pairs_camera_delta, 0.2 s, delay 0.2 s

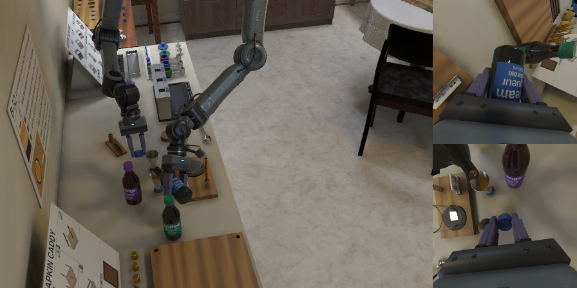R -279 29 1802, 15 96 23, -97 19 -15, 31. L -137 161 1669, -5 100 -7, -59 -9 -80, 61. Base. Camera 1251, -3 -78 -62

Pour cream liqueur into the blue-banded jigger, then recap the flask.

R: position x=+0 y=+0 z=+0 grip=-11 | L: position x=-1 y=-1 z=-1 rotation rx=+0.0 ry=+0.0 rz=+0.1 grip=-22 | base forward=+0 left=+0 turn_left=+0.0
